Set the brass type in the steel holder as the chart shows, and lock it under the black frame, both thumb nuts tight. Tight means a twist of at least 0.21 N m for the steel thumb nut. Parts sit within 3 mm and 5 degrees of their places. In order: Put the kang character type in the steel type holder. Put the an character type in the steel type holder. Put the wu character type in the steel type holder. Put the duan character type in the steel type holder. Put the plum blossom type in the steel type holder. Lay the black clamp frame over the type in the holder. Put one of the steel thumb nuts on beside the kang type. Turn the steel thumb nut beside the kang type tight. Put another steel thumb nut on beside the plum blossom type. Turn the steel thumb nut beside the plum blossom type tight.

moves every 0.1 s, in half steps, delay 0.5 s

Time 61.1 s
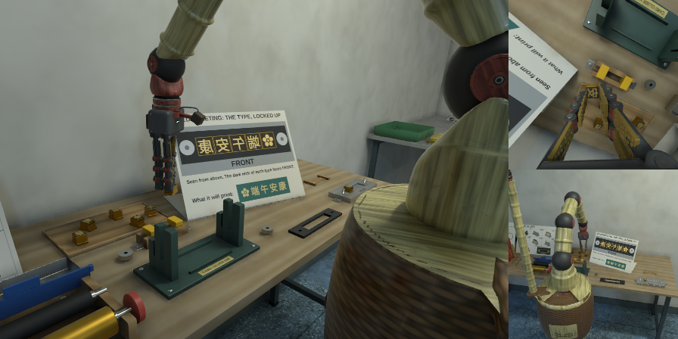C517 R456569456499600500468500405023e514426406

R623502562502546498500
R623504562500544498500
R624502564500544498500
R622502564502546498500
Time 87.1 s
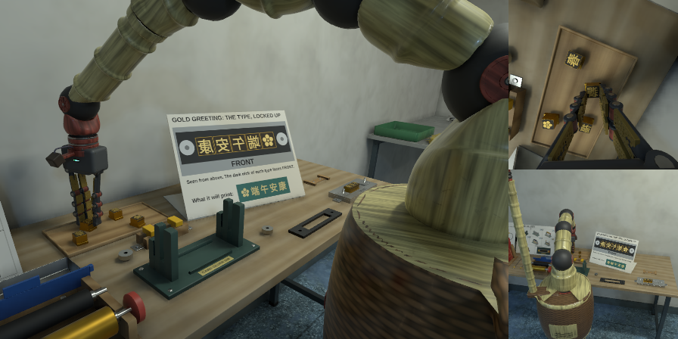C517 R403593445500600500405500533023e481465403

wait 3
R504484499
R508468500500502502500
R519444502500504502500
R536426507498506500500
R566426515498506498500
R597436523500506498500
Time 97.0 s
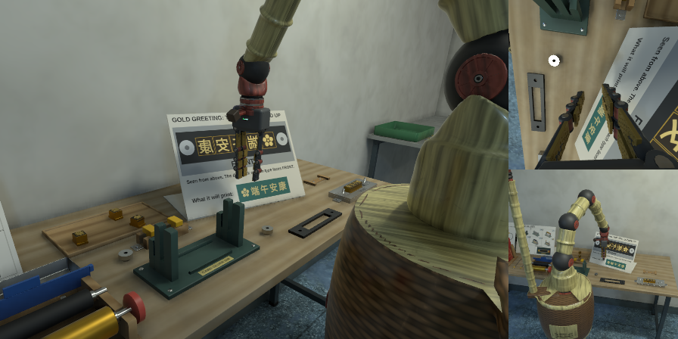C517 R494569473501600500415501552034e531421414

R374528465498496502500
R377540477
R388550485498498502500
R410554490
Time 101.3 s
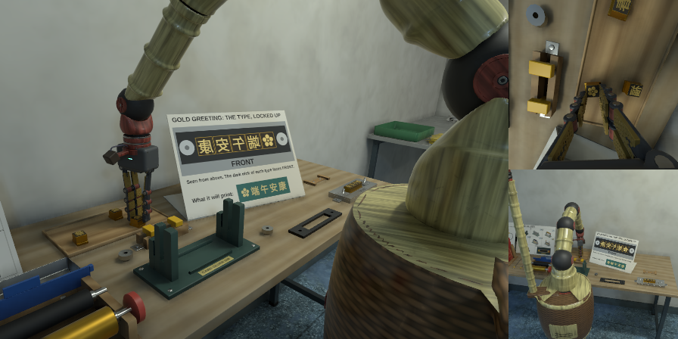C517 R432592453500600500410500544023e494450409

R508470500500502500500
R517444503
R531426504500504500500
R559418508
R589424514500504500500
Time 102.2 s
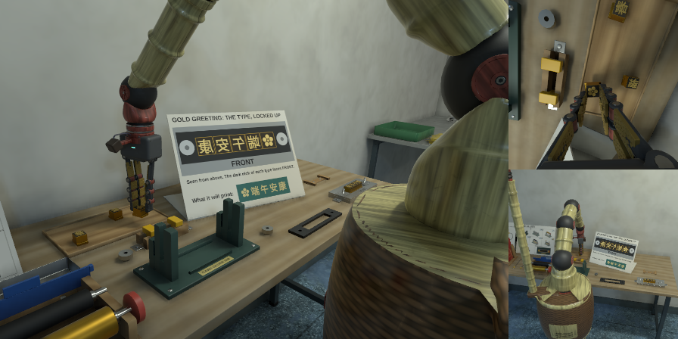C517 R436581454500600500411500546023e501438407

R621488550500506498500
R620492556500506498500
R619496561
R618496563502504498500
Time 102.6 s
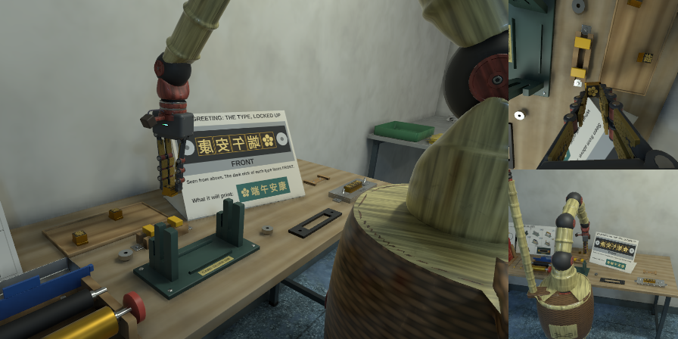C517 R455571457499600500412499548023e513427407

R616500565502506498500
R616500565502506498500
R616500565500504498500
R614500566502504498500
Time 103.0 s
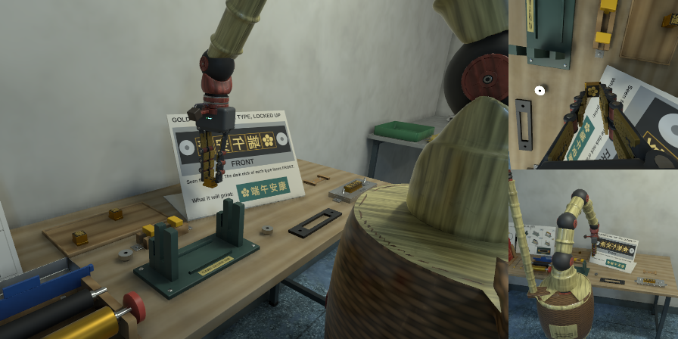C517 R483568469499600500414499552023e529421413

R613502568502506498500
R613502568502506498500
R613502568
R614502568502504500500
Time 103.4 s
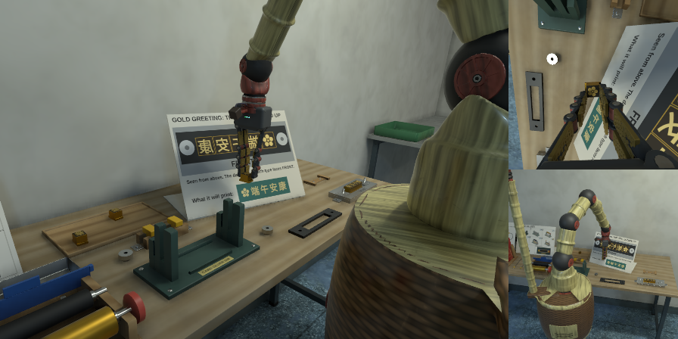C517 R506568482499600500416500555023e541421420

R614504568502506500500
R613504570502506498500
R611506569502504498500
R611506569502504498500
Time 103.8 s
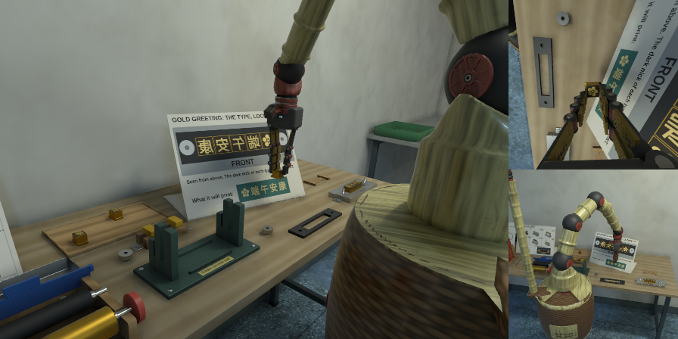C517 R526569494500600499418500557023e550423426

R613506570502506500500
R613508570502506500500
R613510568
R610510567502504498500
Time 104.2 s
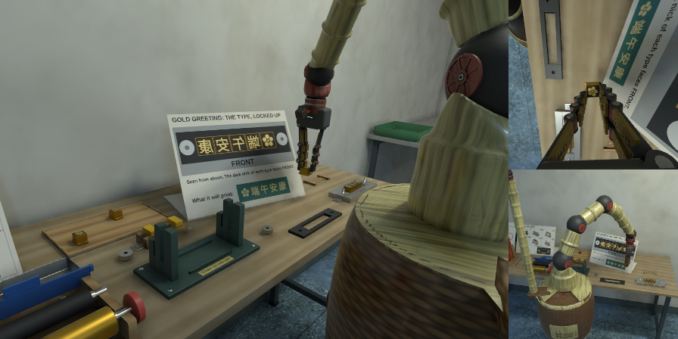C517 R552571510500600499420500560023e564429436

R608516567502506498500
R605522564502506498500
R591530554504506499500
R570534542504504499500
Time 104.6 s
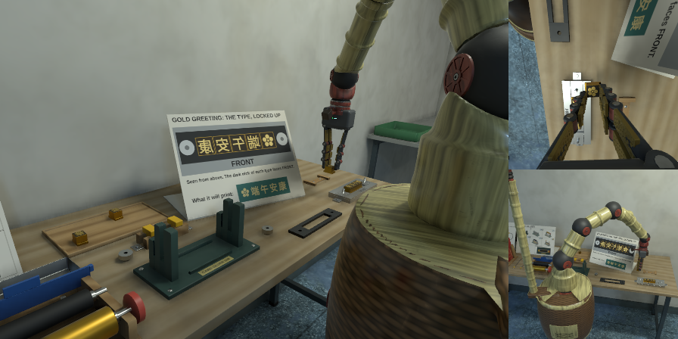C517 R575573525499600499423500563023e576438444

R544532523
R523522512502502498500
R509510502
hold
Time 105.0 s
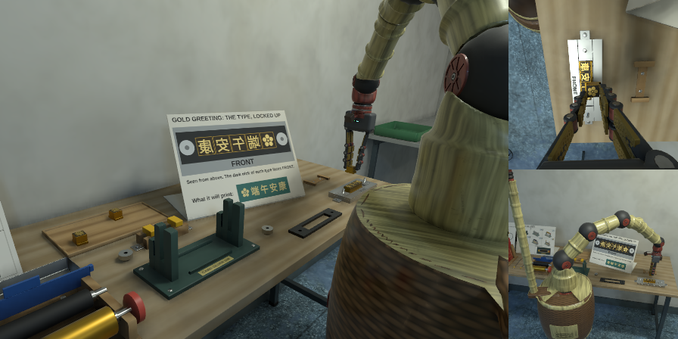C517 R595577537500600498425501566023e585448451

hold
hold
hold
hold
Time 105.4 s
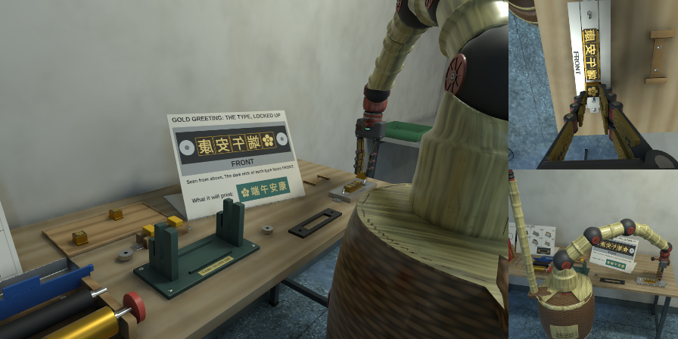C517 R606584544500600499426501568023e591459455

R499496496
hold
hold
R499494496
hold
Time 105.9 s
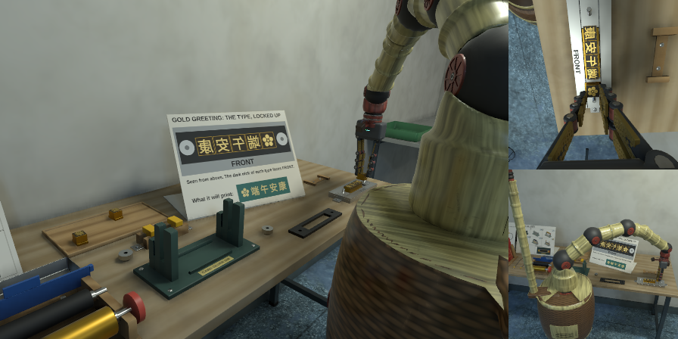C517 R606584544501600500426501568023e591459455

hold
R499496496500498502500
R499500496500496502500
R499504496
R499510496
R499512496
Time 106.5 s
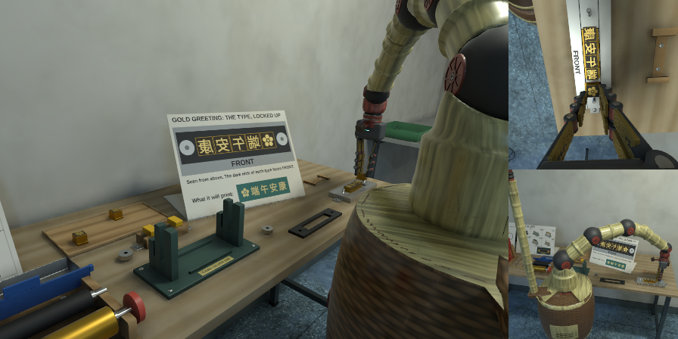C517 R605584543501600500426501568023e590459455

R499514494
R499510494
R499508496
R501506496
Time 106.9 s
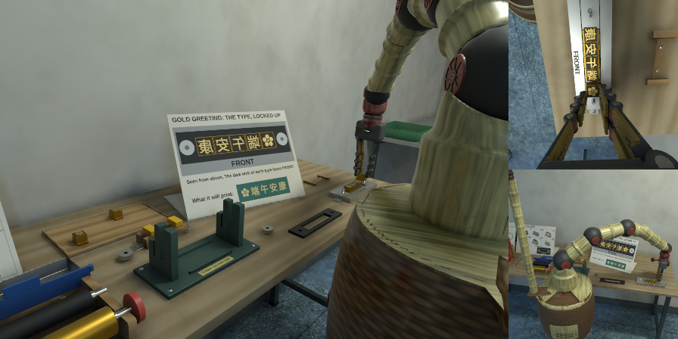C517 R605585543500600500425500566023e591459455

R501506496
R501504496
R500500498
R500498498
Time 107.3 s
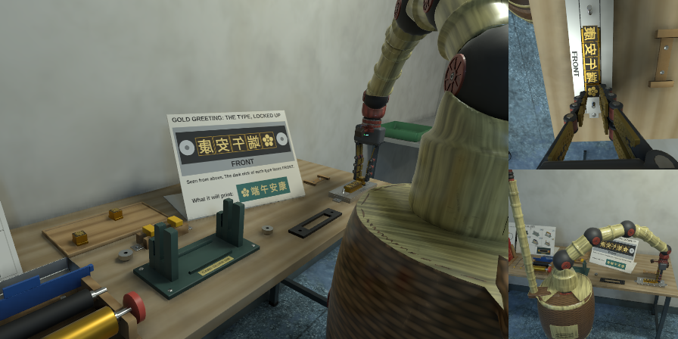C517 R605589543500600500425500566023e591462456

hold
hold
R500498498502500500511
hold
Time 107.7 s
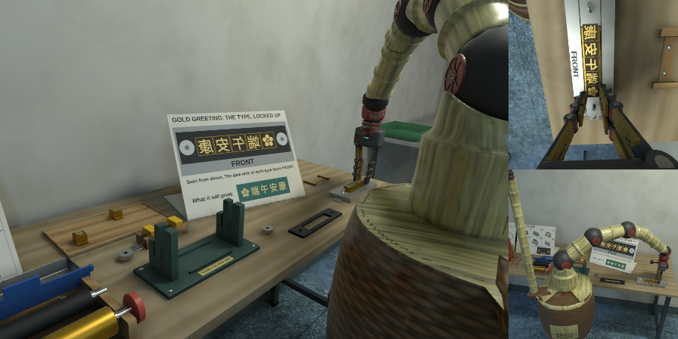C517 R605591543500600500425500566023e591463456

hold
hold
R501496496
hold
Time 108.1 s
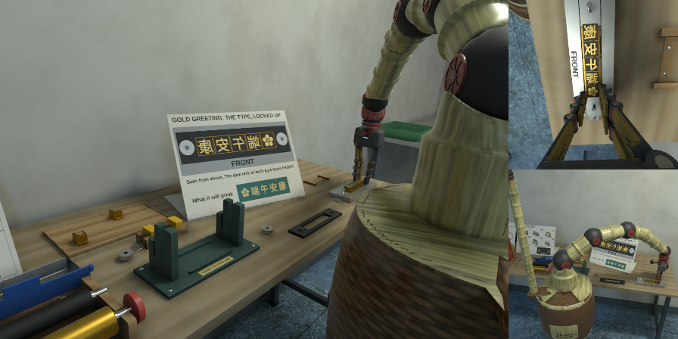C517 R605591543500600500425500566023e591463456

R501490496
R502482498
R499472496
R496462491
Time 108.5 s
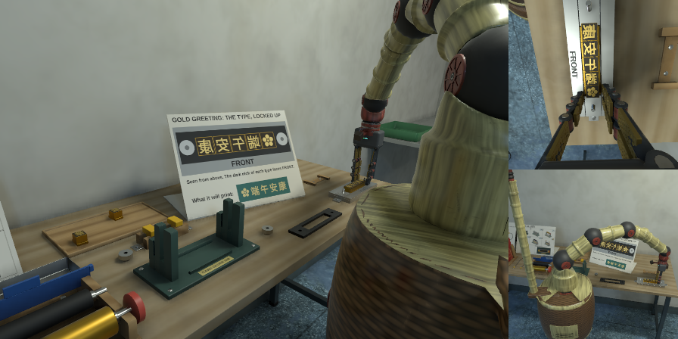C517 R605591543500600500425500566034e590463456

R484464475500500500530
R470474453
R450490427
R436494409
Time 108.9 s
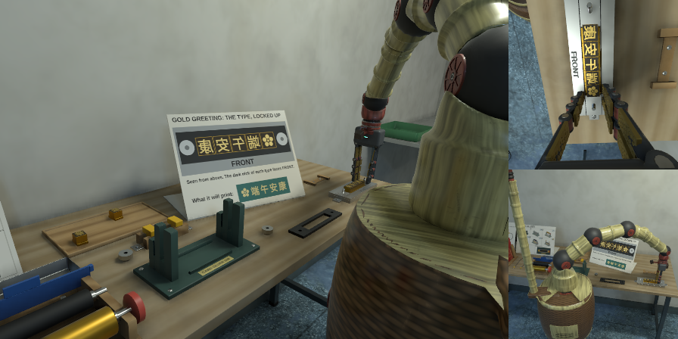C517 R605589543500600500425500566034e590461455

R427496397
R426496393
R426498391
R426496393
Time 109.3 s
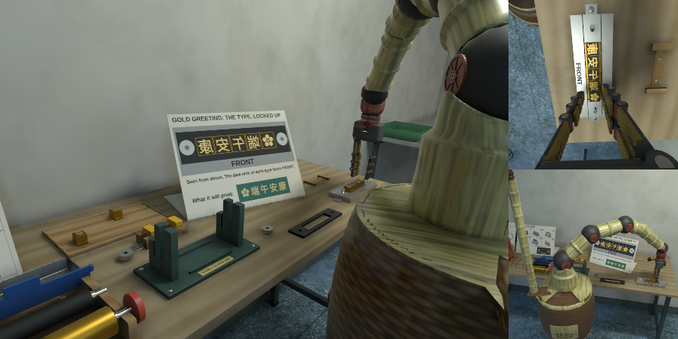C517 R600584537500600501425500566034e589454452

R426496393
R424496393
R424498391
R426498393
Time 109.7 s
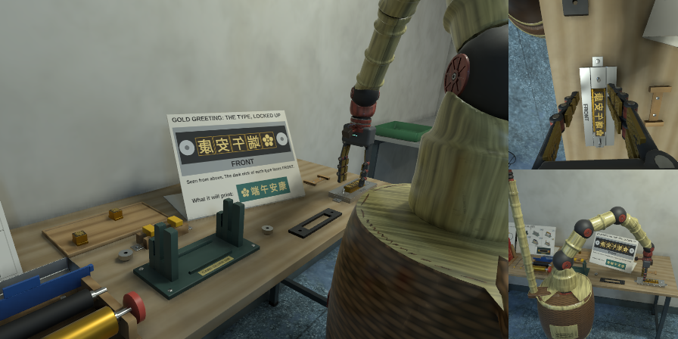C517 R585584516501600501425500566059e581440444

R429498394
R430498398
R439506413
R456520436
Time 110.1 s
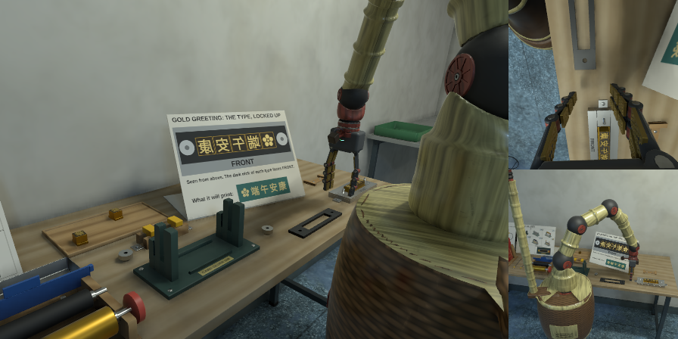C517 R568584492501600501425500566064e570428431

R474526463
R490522484
R497512495
hold
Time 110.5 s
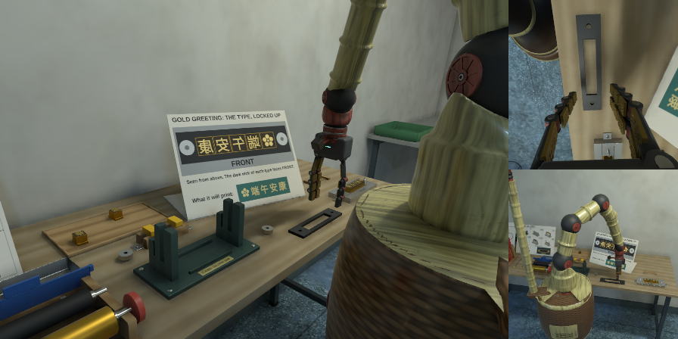C517 R553585471501600501425500566064e561422423

hold
R502496498
hold
hold
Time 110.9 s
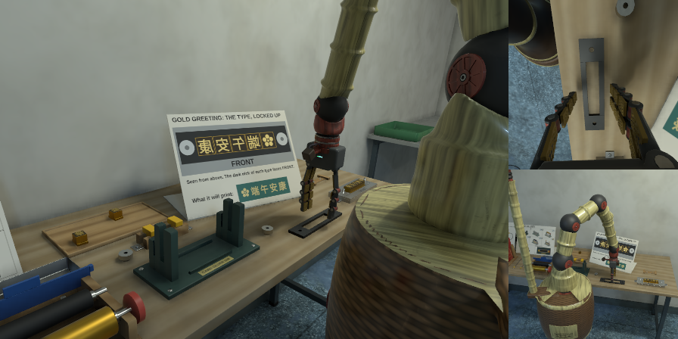C517 R550589467500600500425500566064e559424423

R500502500500502500500
R502506500
R502514500
R502518500
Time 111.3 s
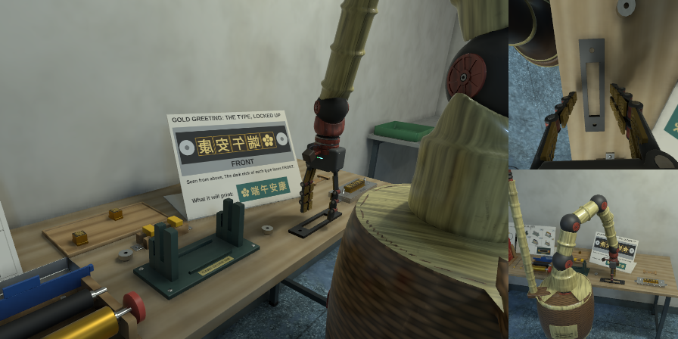C517 R549590467500600500425500566064e559425424

R502518498
R500514498
R500508498
R500504498
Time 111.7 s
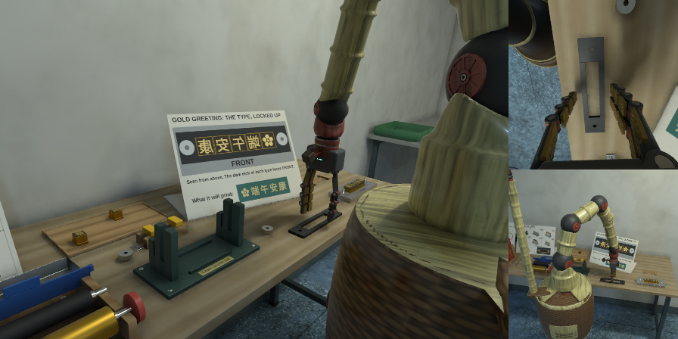C517 R550591467500600500426500567064e559426425

hold
hold
R502496498500500500470
hold
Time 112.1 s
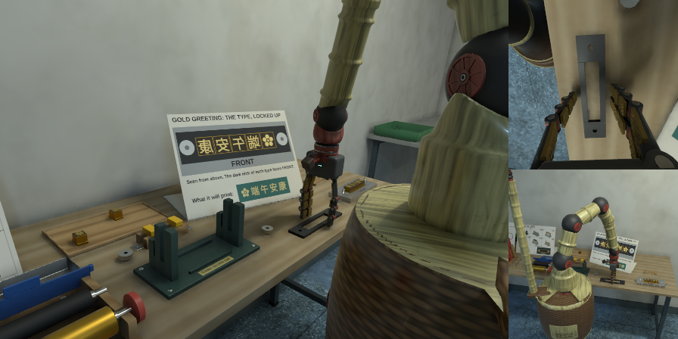C517 R550595467500600500426500567064e558429427

hold
hold
hold
hold
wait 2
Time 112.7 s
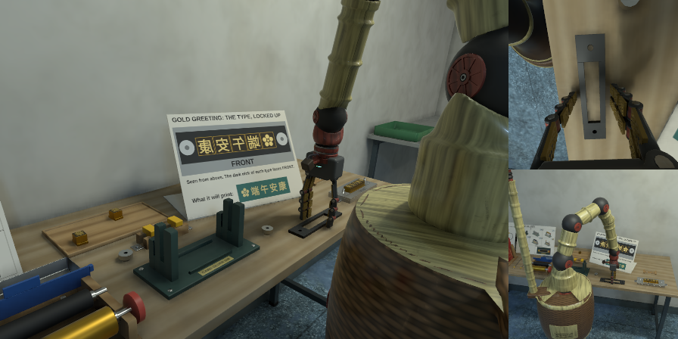C517 R550596467500600500426500567064e558430428

hold
hold
hold
hold
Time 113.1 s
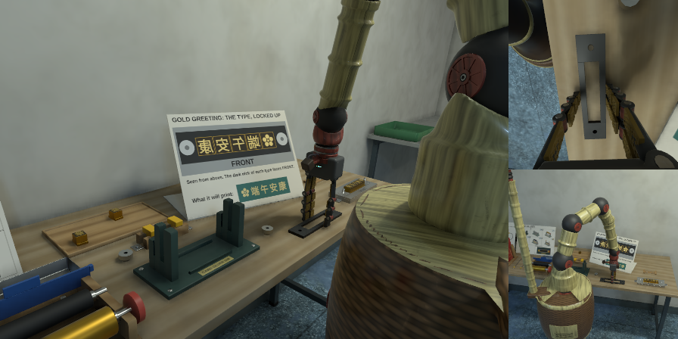C517 R550596467500600500426500567048e558430428

R502490498
R502478498
R504452501
R508430511
R523426534
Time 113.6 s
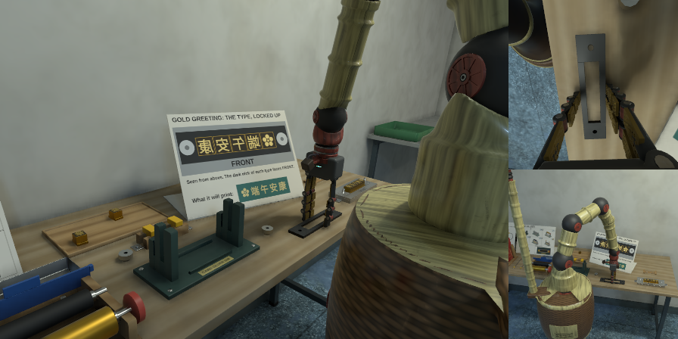C517 R550596467500600500426500567047e558430428

R541438559
R558460582
R567482594
R572494599
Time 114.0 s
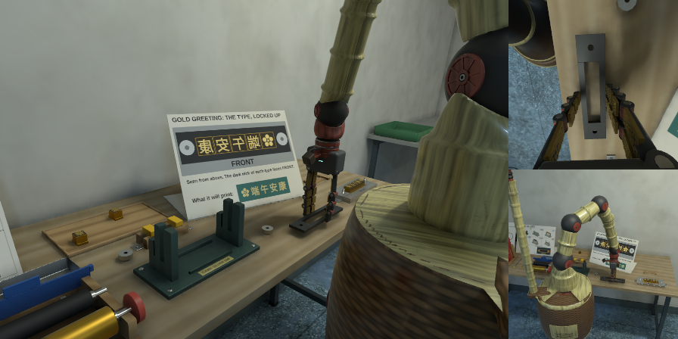C517 R550590468500600500426500567047e559427425

R572496599
R570494598
R570494598
R572494597
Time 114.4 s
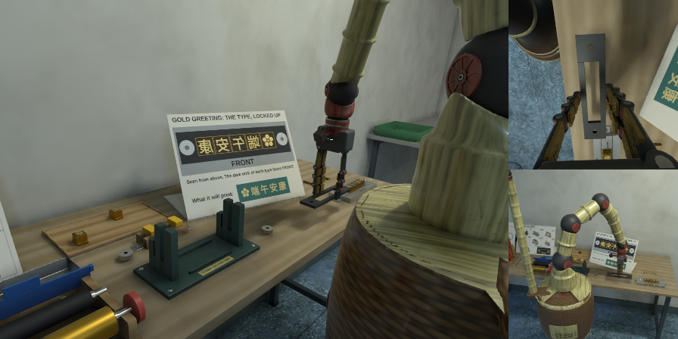C517 R561580483500600499426500567047e567423426

R572496599
R570496598
R565498593
R552508573
